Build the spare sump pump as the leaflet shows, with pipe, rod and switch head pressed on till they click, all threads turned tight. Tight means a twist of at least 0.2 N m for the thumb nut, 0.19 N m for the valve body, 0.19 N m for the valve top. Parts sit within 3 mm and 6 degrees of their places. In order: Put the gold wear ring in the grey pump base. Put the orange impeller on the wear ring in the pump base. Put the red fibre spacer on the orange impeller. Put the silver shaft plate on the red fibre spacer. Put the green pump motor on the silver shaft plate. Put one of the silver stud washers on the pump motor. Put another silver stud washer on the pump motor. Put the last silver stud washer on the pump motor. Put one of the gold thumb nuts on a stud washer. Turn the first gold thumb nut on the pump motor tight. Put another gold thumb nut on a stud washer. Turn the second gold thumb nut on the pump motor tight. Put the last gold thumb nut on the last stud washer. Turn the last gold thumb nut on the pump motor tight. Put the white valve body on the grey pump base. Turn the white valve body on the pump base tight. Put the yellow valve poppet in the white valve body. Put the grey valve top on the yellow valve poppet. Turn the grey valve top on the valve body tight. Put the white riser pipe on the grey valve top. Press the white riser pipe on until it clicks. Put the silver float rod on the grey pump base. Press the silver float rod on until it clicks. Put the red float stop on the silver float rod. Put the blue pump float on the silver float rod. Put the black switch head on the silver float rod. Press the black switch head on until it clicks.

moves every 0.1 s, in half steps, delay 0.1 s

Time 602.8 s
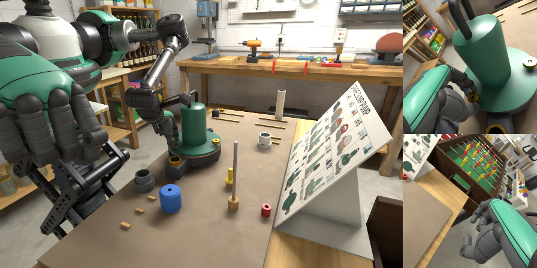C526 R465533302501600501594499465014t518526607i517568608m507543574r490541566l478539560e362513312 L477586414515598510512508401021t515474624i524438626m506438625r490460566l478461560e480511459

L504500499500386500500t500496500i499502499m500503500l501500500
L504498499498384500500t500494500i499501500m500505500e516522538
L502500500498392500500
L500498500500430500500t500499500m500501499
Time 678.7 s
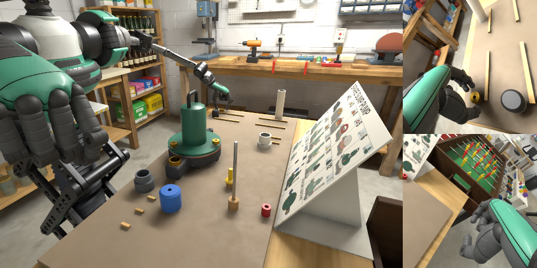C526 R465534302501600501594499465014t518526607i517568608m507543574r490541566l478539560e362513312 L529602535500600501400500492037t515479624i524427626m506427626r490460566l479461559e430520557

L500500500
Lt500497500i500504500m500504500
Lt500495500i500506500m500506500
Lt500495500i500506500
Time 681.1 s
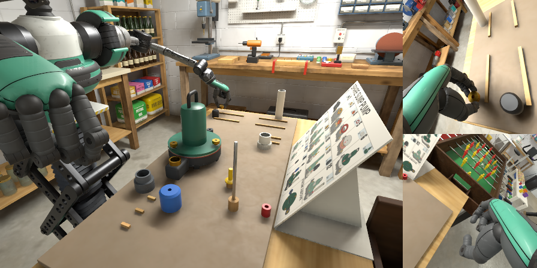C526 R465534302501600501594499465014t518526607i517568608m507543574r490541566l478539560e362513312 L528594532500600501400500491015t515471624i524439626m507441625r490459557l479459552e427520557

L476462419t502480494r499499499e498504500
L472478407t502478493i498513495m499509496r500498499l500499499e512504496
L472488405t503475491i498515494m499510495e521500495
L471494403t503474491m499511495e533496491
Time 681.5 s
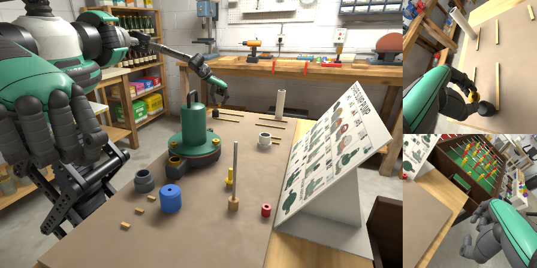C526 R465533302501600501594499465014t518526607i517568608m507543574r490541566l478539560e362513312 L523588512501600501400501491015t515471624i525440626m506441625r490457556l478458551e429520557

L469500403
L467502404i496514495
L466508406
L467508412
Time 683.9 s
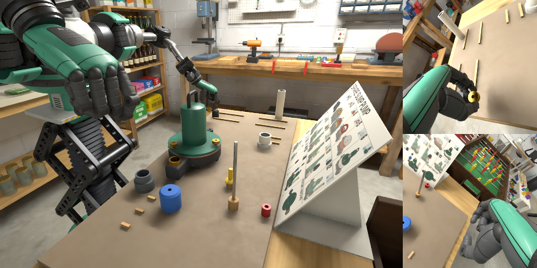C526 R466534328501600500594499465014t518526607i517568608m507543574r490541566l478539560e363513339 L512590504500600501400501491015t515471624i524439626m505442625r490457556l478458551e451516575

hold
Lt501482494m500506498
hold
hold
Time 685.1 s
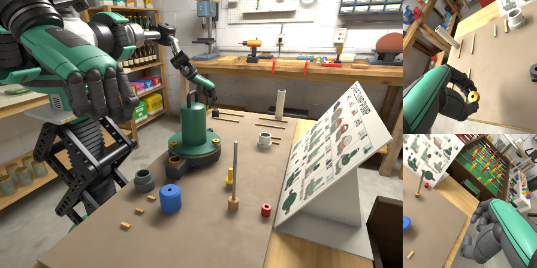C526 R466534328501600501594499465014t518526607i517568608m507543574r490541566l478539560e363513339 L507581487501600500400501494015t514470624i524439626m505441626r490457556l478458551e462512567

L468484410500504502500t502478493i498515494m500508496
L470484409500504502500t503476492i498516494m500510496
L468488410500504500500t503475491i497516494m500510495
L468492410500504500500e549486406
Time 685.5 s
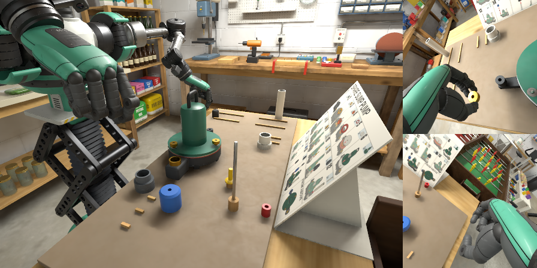C526 R467534328501600500594499465014t518526607i517568608m507543574r490541566l478539560e363513339 L500578467500600501400500497014t514470624i525440626m506441625r490457556l478458551e477508549

L468496410498504500500e540488405
L471502415498504500500e530496406
L475512427500504500500
L483518452
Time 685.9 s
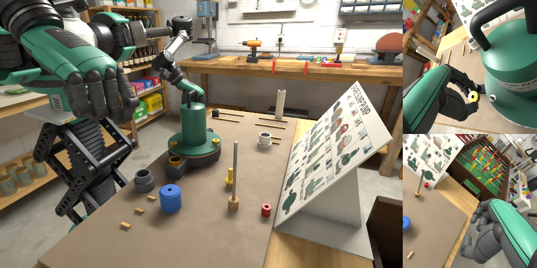C526 R466534328501600501594499465014t518526607i517568608m507543574r490541566l478539560e363513339 L494579448500600500400500500014t514470624i524440626m506442625r490457556l478458551e484507529

L490520477498502500500t503481495i498512496m500506498
L497512494t504482495
hold
hold
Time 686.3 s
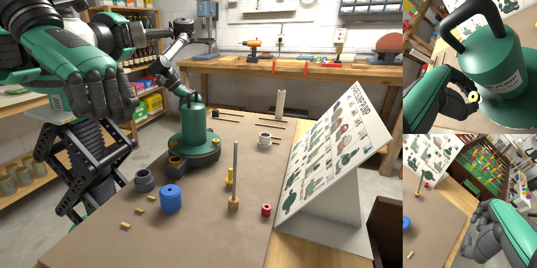C526 R467534328501600501594499465014t518526607i517568608m507543574r490541566l478539560e363513339 L493582445500600500400500501015t515471624i525440626m506441626r490457556l478458551e485509526

hold
L503504504500500502500
L505508505501498504500
L503508506501498504500
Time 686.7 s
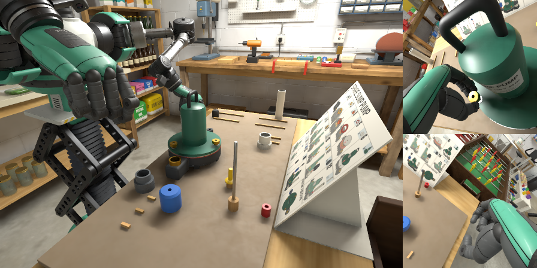C526 R466534328501600501594499465014t518526607i517568608m507543574r490541566l478539560e363513339 L494583446499600500400499500015t515471624i525440626m506441626r490457556l478458551e485509526

L500508502
L500508500
L500508500
Lt503479493i496514495m499507497
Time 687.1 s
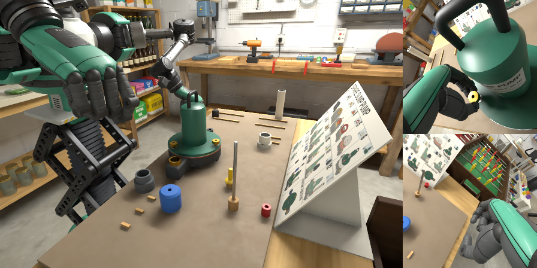C526 R466533328501600501594499465014t518526607i517568608m507543574r490541566l478539560e363513339 L494584446498600500400498500015t515471624i525440626m506442625r490457556l478458551e485510526

Lt503476491i496515494m499508496
Lt504474490i496516494m499509496
hold
Lt503478492i498516494m500507497
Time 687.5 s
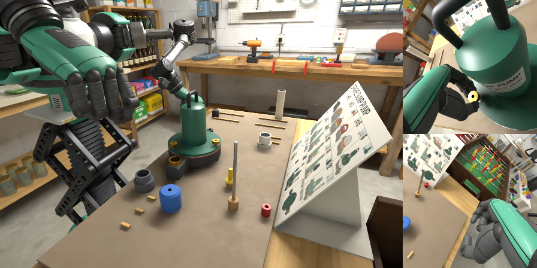C526 R467534328501600501594499465014t518526607i517568608m507543574r490541566l478539560e363514339 L494585446498600500400498500014t516470624i523439626m505442625r490457556l478458551e485510526

Lt502483495i499514495m501505498
Lt501483495
hold
L498498500
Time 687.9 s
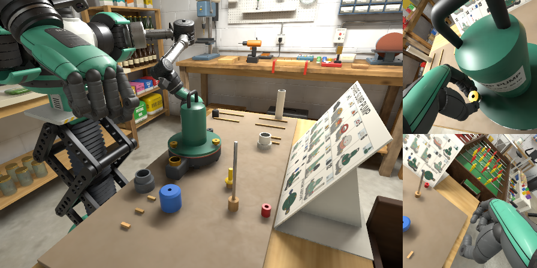C526 R467534328501600501594499465014t518526607i517568608m507543574r490541566l478539560e363513339 L494585446498600500400498500015t515471624i525439626m507441625r490457556l478458551e485510526

hold
hold
L498500500t503478493i496515495m499508497
L498504500t503475491i496516494m499509496
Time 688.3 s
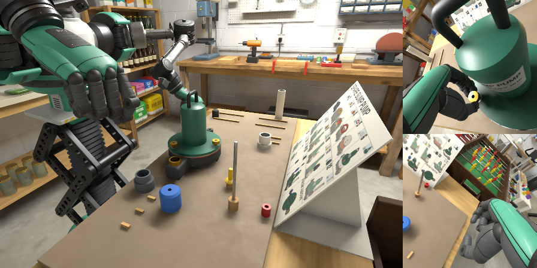C526 R467534328501600501594499465014t518526607i517568608m507543574r490541566l478539560e363513339 L494585446498600500400498500015t515470624i525439626m506441625r490457556l478458551e485510526

L498506500t503474491
L500508500500508500500t502482494i498514494m500506497
L500506500500546502500t502480493i498516494m500507497e492492540
L500500500500580502500t502482495i498514495m500506498
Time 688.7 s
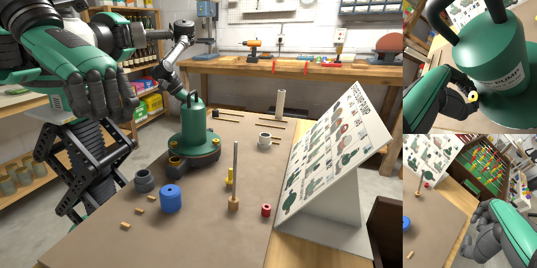C526 R467534328501600501594499465014t518526607i517568608m507543574r490541566l478539560e363513339 L494586446498600501401498514015t515471624i524439626m506442625r490457556l478458551e484510530

L498498500500562500500t503479493i497514495m500506498
Lt503477492i497516494m500508497
L498500498500506500500t503475490i497518493m499509495
Lm499509496
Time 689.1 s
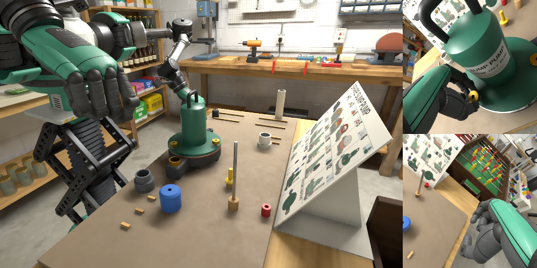C526 R467534328501600501594499465014t518526607i517568608m507543574r490541566l478539560e363513339 L494586446498600502409498541015t515470624i525439626m506442625r490457556l478458551e482509536

hold
Lt503481494i496512496m500506498
Lt501493499i498504499m500502499
Lt500501500i500499500m500499500
Lt500501500i501499500
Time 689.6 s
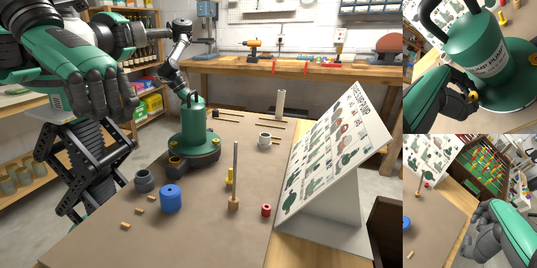C526 R467534328501600501594499465014t518526607i517568608m507543574r490541566l478539560e363513339 L494586446498600501409498541017t514471625i525439626m506440626r490457556l478458551e482509536

Lt501502500i501498500m500499500
Lt501502500i500498500m500498500
L498500500t501505499i500494499m500494499r500501501l500501501
Lt500503500i499495499m500492499r500501502
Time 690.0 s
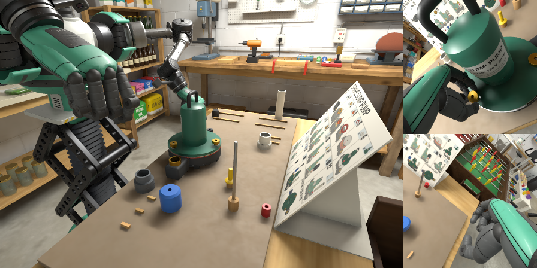C526 R466534328501600501594499465014t518526607i517568608m507543574r490541566l478539560e363513339 L494586446498600501409498541023t515474624i526435626m506437626r490457556l478458551e482509536

Lt499500500i499497499r500502506l501502505
Lt500498500i498500500m500498500r500501504l501501503
L500498502496500499500t500498500r500502507l501502506
L501498504481500497500r500501505e490504528
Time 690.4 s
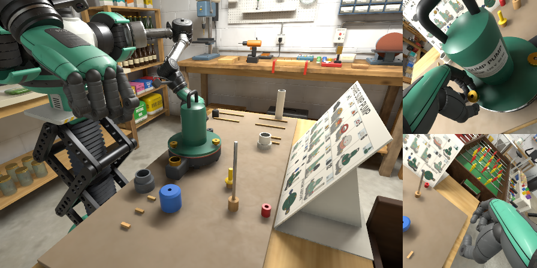C526 R466534328501600501594499465014t518526607i517568608m507543574r490541566l478539560e363513339 L494586446498600500409498541027t515474624i524433625m506432625r490459561l479460555e482509537

L499500504467494493500l500501504
L497500505473460492500r500500502
L496498503487426496500
L498500498498410498500e528522403
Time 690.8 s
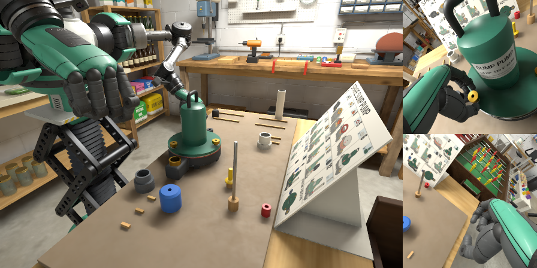C526 R466533329501600500594499465014t518526607i517568608m507543574r490541566l478539560e363514339 L494586446507598484401509514026t515474624i524433625m506432625r490460566l478461559e482514537

L497500496500404500500t500498500i500502500m500502500
L497500496502404498500t500496500i500504500m500504500
L496500499502410500500i500504500e504536404
L496498499502442500500t501500500i500504500m500504500
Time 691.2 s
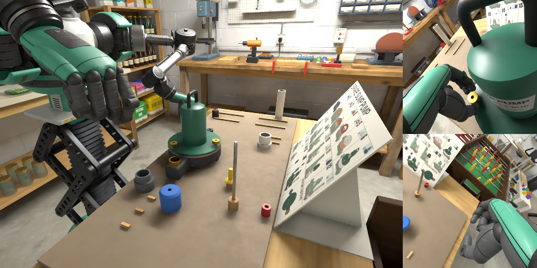C526 R466534328501600501594499465014t518526607i517568608m507543574r490541566l478539560e363513339 L493586446516598491415509447022t514473624i524436625m506436625r490460566l478461559e486521516

L500498500502484500500t501501500i500505500m500504500
L502502502502542500500i500502500m500504500
L502500502500590500500i500499500m500504500e499462587
L501500504500612502500t500493498i500502499m500501499
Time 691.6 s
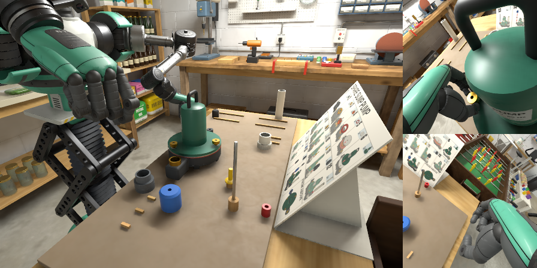C526 R467534328501600501594499465014t518526607i517568608m507543574r490541566l478539560e363513339 L494586446514598488405509469020t515475625i524438625m506439625r490460566l478461559e486518522

L501498504500616502500t501490498i499504499m500502499r500500499l500500499e472464634
L500498500500618500500t500498500i500502500m500499500l500500499
L500496500498602500500t500503501i500501500m500499501r500500501l500500501e460476595
L498496500498522500500t499505501i500499500m500498501r500500501l500500501
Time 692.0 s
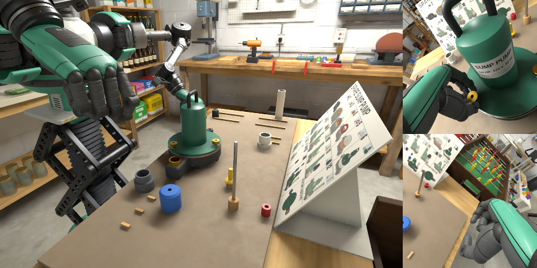C526 R467533329501600501594499465014t518526607i517568608m507543574r490541566l478539560e363513339 L494586446501599483413509548019t515472624i524437626m506439625r490460565l478461559e478512546

L498498498498436500500t500505500m500497500e524512444
L495500497500394500500t500503500i499499500
L498500498500384498500t500493500i499503500m501504500l501500500e535530371
L498500498500384498500i500502500
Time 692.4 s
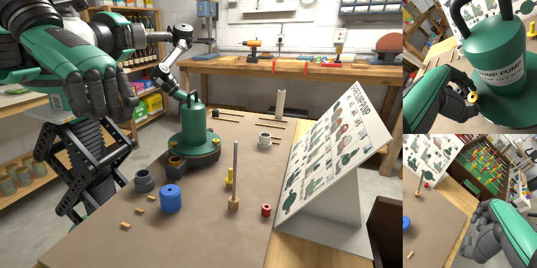C526 R466534328501600501594499465014t518526607i517568608m507543574r490541566l478539560e363513339 L494586446510598485401509487024t515476625i524436626m506437625r490460566l478461560e484516529

L496498499502392498500m500505500e509542385
L496498499502430500500t501493498i500504498m500503498
L498498498502478500500t503482494i499509497m499507496r500500497l500499498
L502500502502540500500t505473490i498514495m499512494l501500497
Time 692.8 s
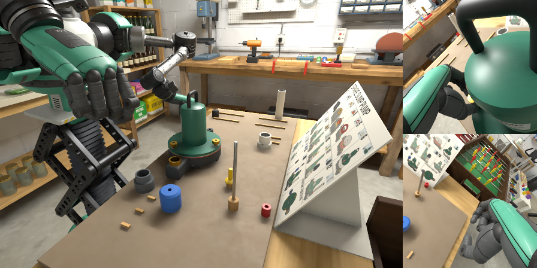C526 R467534328501600501594499465014t518526607i517568608m507543574r490541566l478539560e363513339 L493586446516598493420509441017t514471625i524439625m506440625r490460566l479461559e486522514

L504498501500590500500t505475491i498513496m499511495r500500497e497462587
L504498501500612500500t505475491r500500497l501500497
L502498502500618500500t504480493i498510496m500508496r500500498l500500498e473458627
L502498500500618502500t501493498i499504499m500503499r500500501l500500501
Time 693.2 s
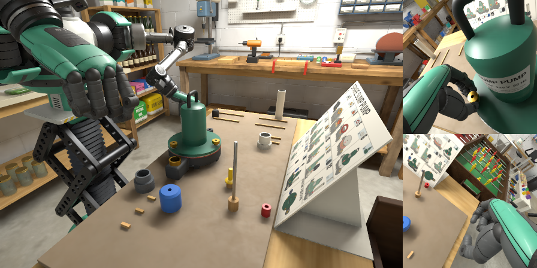C526 R466533329501600501594499465014t518526607i517568608m507543574r490541566l478539560e363513339 L494586446507599484401509512015t515470624i524439626m506441625r490460562l479461556e483514536

L502498498498602502500t499501500i500500499m500499500
L498498498498522500500t499502500i500499500m500499500
L496498501498434498500t499502500i500499500m500498500e524514444
L496498499500392498500t500502500i500498500m500498500
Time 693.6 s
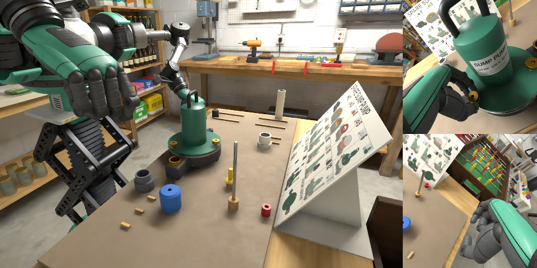C526 R466533329501600500594499465014t518526607i517568608m507543574r490541566l478539560e363513339 L494586446504598483405509530020t514473624i525437625m506439625r490460564l479461557e480513542

L495498497500384498500t501496500i499501500m501500500r500500503l500500502e535528371
L495500497500384500500t502492499i499504499m500503499r500500502
L496500499502392500500t503481495i498509498m500508497r500499499l500499500e509540383
L498500500502428498500t504473490i498513495m499513494r500500497l500500497
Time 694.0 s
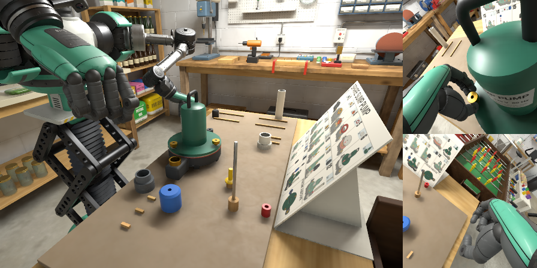C526 R466534328501600501594499465014t518526607i517568608m507543574r490541566l478539560e363513339 L493586446515598491414508450017t513471624i524438625m506439625r490460565l479461559e486521517

L500498500502478498500t505472489i498513495l501500497
L502498502500540500500t505472489i498514495m499513494r500500497l501500498
L505498503500590500500r500500497l501499498e497460587
L505498503500612500500l500500498
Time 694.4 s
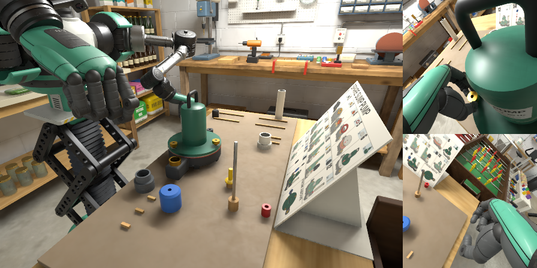C526 R466534328501600501594499465014t518526607i517568608m507543574r490541566l478539560e363513339 L493586446513598488405509469014t513469624i524439625m506441624r491460561l479460556e485518523

L504500501500616500500t504479493i498511496m500509496e473462627
L504500499500616500500t501493498i499504499m500503499r500500501l500500501
L502498500498602500500t499500500i500499500m500499500
L498498500498522500500t499501500i500499500m500498500e489496522
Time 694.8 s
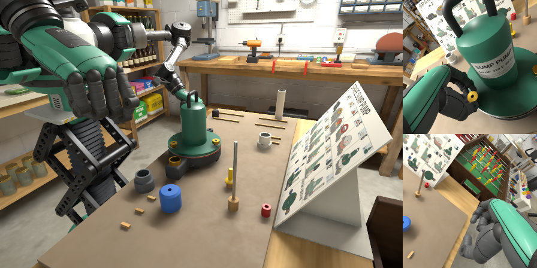C526 R467534329501600501594499465014t518526607i517568608m507543574r490541566l478539560e363513339 L494586446501599483413509549017t514471624i524437625m506440625r491460561l479460555e478512547

L496500501500436500500t499501500i500498500m500498500
L495500497500394500500t500502500i500498500m500498500e540522391
L497500496500384498500t502495499i499502499m501501499r499500504l500501504
L497498496500382498500t503483496i498508498m500507498r499500502l500500502e523538369
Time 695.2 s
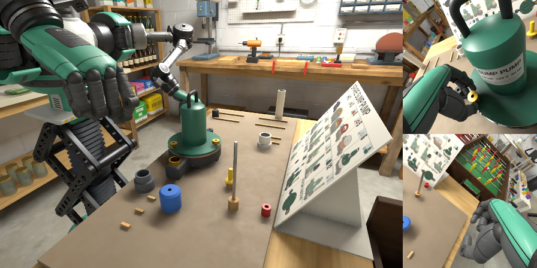C526 R466534328501600501594499465014t518526607i517568608m507543574r490541566l478539560e363513339 L494586446510598486401509488021t513472624i524435625m506438625r491460562l479461556e485517529

L496498499500390498500t504473491i498513496m500511495r499499499l500499499
L498498498502430498500t505471489i498513496m499512495r500500497l501500497
L500498500502480500500r500500497l501499498
L502498502500540500500t507473490r500500497l500499498
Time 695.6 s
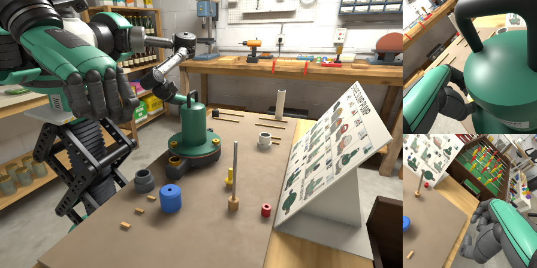C526 R466534328501600501594499465014t518526607i517568608m507543574r490541566l478539560e363514339 L493586446516598493419509441014t512468624i523438625m506440624r490460561l479460555e486523514

L505498503500588500500i498513495l500500498e497460587
L505500503500612500500r500499497l500500498
L504500501500618500500e473458627
L504500499500618500500r500499498l500499498
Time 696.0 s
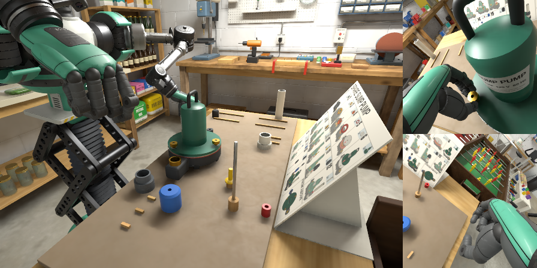C526 R466533329501600501594499465014t518526607i517568608m507543574r490541566l478539560e363513339 L494586446507598484401509512014t514469624i523438625m505441624r490459558l478460553e482514536

L502498498500610500500
L502496498498570500500
Lt503473489i498514495r500499499l500499499
hold
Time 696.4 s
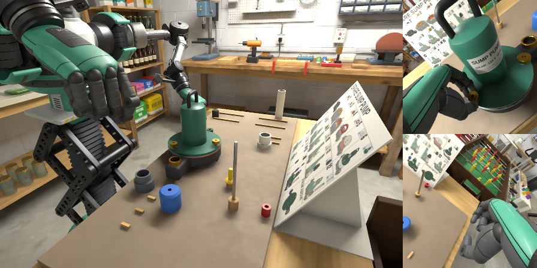C526 R467533329501600501594499465014t518526607i517568608m507543574r490541566l478539560e363514339 L494586446498599483421509560014t514469624i523437625m505441624r490458557l478459552e476512549

hold
Lt503479493i499511497m500507497r500499499
Lt501493498i500504499m500503499r499500500
Lt501501500i500499500m500499500r500501500
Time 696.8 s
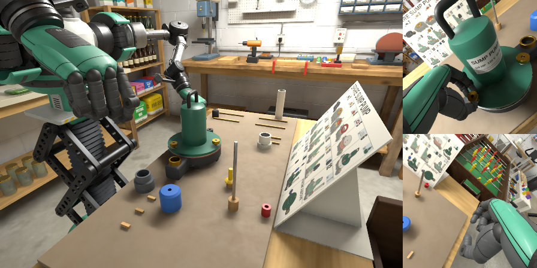C526 R467533329501600501594499465014t518526607i517568608m507543574r490541566l478539560e363513339 L494586446498599483421509560015t513469624i524437625m505440624r490457556l478458551e476512550

Lt501501500i499499500
Lt501501500i499498500m500498500
Lt501501500i500497500m500498500
Lt501502500i500497500m500497500
Lt501502500i500499500
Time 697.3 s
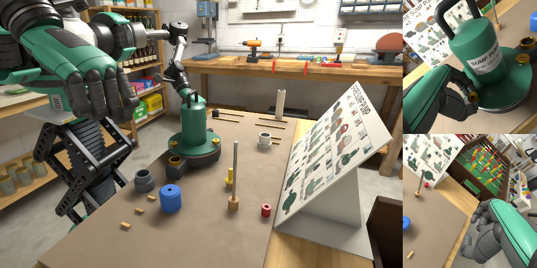C526 R466534328501600501594499465014t518526607i517568608m507543574r490541566l478539560e363513339 L494586446498598483420509560021t513472624i523434625m505438625r490459556l478458551e476512550

hold
Lm500498500r500501502l500500502
L498500502500492500500i501499500m501498500r500501506l501502505
L498502500500454500500t501500500m501498500r500501505l501503505e517506465
L498502498500410500500l501502505
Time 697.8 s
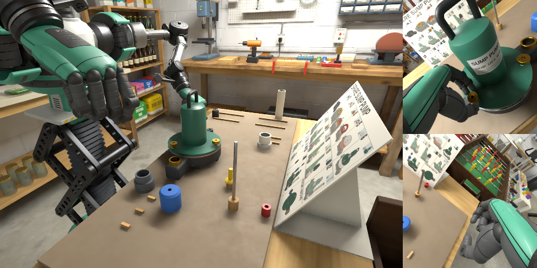C526 R466534328501600501594499465014t518526607i517568608m507543574r490541566l478539560e363513339 L494586446499599483416509554025t514474624i523434625m506434625r490460560l478459554e478512547

L497500496500388498500m500499500r500500502l500500503e543524384
L497500496502384498500t500497500i500502500m500502501r500500504l500500503
L497498496502384498500t500495500i500504500m500504501r500500504e523538369
L496498499502392500500t501500500i500504500
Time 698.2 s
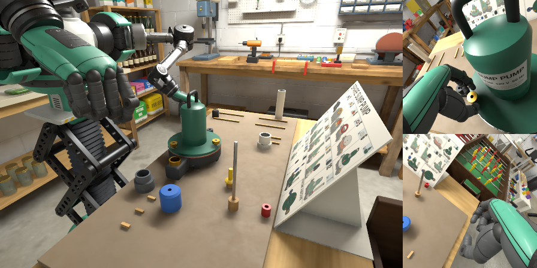C526 R466534328501600501594499465014t518526607i517568608m507543574r490541566l478539560e363514339 L494586446512598487403509477024t514473624i524434625m506434625r490460564l478460559e486519522

L496498501502430500500t501500500i500505500m500505500
L498498500502480500500i500505500m500506500
L502500502500542500500i500505500m500501499e501476534
L502500502500590500500t501490497i499504498m500505497r500500499
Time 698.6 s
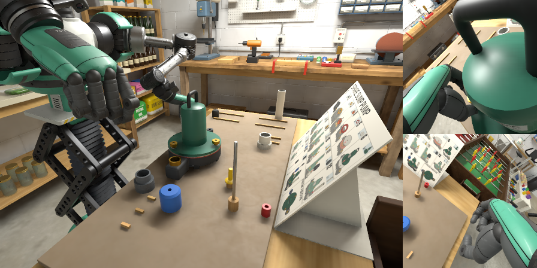C526 R467534328501600501594499465014t518526607i517568608m507543574r490541566l478539560e363513339 L494586446516598492417509444019t515473625i524439626m506438627r490460566l478461559e486521517

L500498502500612500500t502478494i498507497m500509495r500500497l501500497e487456617
L500498502500616500500t501480494r500500498l501500498
L502498502500618500500t499495499i500502500m500502500r500500501l500500499e460470625
L502496502498602500500t499504501i501500501m500499501l499500502
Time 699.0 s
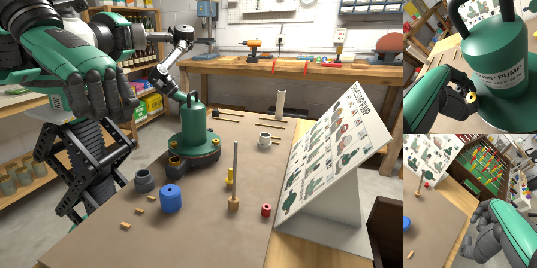C526 R466534328501600501594499465014t518526607i517568608m507543574r490541566l478539560e363513339 L494587445505599484403509522016t517471624i523440625m507439625r490460564l479461557e480513542

L500496502498522500500t499504501i501499501m500498501
L498500502498434500500t499505500i500499500m500498500e524512442
L498502498500392500500t499504500i500498500m500497500
L497498496500384498500t499493499i499503499m500502499l501500500
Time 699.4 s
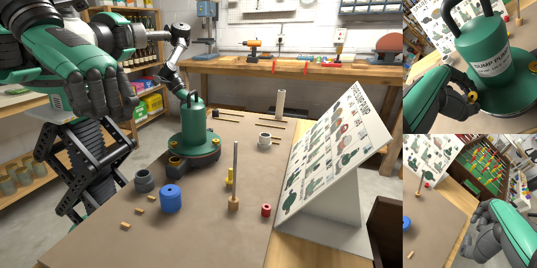C526 R466534329501600500594499465014t518526607i517568608m507543574r490541566l478539560e363514339 L494586446505598483402509520023t516475625i525437626m507436626r490460566l478461559e483515535

L496498499500384498500i499502499m500502499e521538371
L496500501502392498500
L498498500502430500500t501495499i499503499m500503499
L498498500502478500500t503484496i499509498m499508497r500500498l500500498
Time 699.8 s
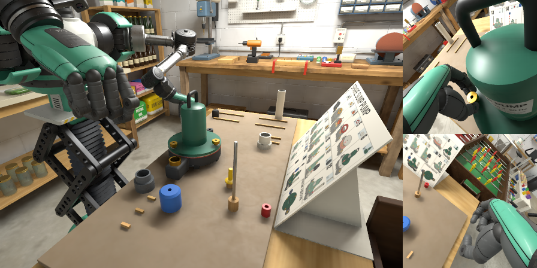C526 R466534328501600501594499465014t518526607i517568608m507543574r490541566l478539560e363513339 L493586446516598492418509444019t514471625i524438625m507437625r490460566l479461559e486523514

L502500502500540500500t504475491i498514495m499513494r500500497
L502500502500590500500t504472489i497515495m499514494l501500497e499458587
L503498504500612500500t503472489i497514495r500500497
L502498502500616500500t502479492i498510496m500510496e473460629
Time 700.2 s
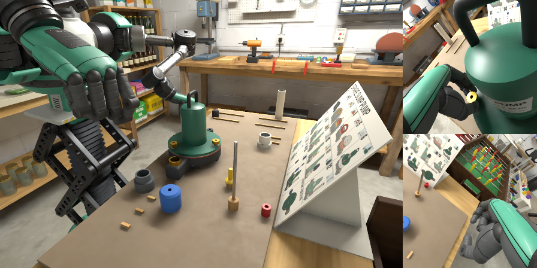C526 R466534328501600501594499465014t518526607i517568608m507543574r490541566l478539560e363513339 L494586446512598487403509479015t516470624i524440625m506439625r490460563l479461557e484517529

L502498502500618500500t500493498i500504499m500503499r500500501l500500501
L502498500498602500500t499501500i501500500m500499500
L500498500498522500500t499501500i500499500m500498500e490496526
L498498500500436500500t499502500i500499500m500498500
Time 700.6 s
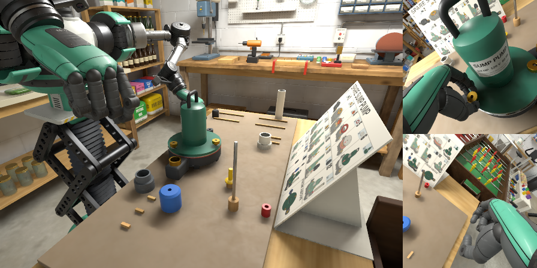C526 R467534329501600501594499465014t518526607i517568608m507543574r490541566l478539560e363513339 L494586446500599483414509550018t517472624i525439626m506438625r490460563l479461557e478513546

L498500498500394498500t499502500i500498500m500498500e538524393
L498500498500386498500t499499500i499502500m500502500r500500503l500500502
L498498498500384498500m500504500e521538369
L496500499502392500500t500498500i499502500
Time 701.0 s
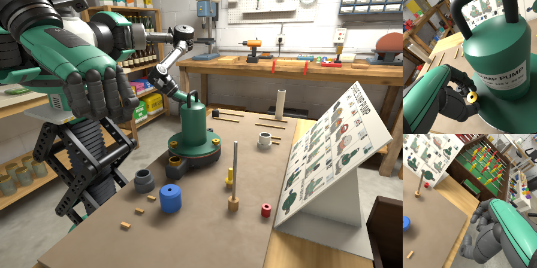C526 R466534328501600501594499465014t518526607i517568608m507543574r490541566l478539560e363513339 L494586446512598487403509477021t515473625i524438626m506437625r490460565l479461558e485519522

L496500499502430500500
L498500500502480500500t502488497i499507498m500504498r500500499
L500500502500542500500t502478494i498512496m500509496r500500497l500500497e503474534
L503500504500590500500t503471489i498516494m500513494
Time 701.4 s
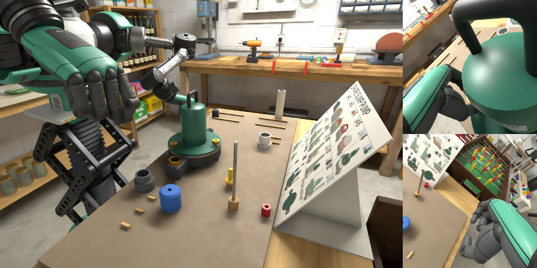C526 R467534328501600501594499465014t518526607i517568608m507543574r490541566l478539560e363513339 L494586446516598492417509445017t515471624i524439626m506439625r490460566l479461559e486521517

L503498504500612500500r500500497l501500497
L502498502500616502500t502478493i498511496m499510496e471464632
L502498500500616502500t500493498i498503499m499503499r500500501l500500501
L502498500498602500500t500501500i499499500m500499500e461472593
